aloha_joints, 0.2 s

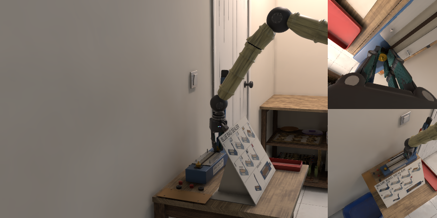R joints 123 44 -16 83 -31 -29 84, 626 -777 97, -3 -14 -99, 98 -20 0, 20. Torso joints 757. Base. Camera 1432 1054 691, -27 -94 -19, -96 28 -3
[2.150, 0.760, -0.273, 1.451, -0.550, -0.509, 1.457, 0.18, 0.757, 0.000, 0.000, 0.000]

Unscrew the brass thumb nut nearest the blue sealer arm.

[2.197, 0.843, -0.225, 1.476, -0.707, -0.496, 1.119, 0.28, 0.757, 0.000, 0.000, 0.001]
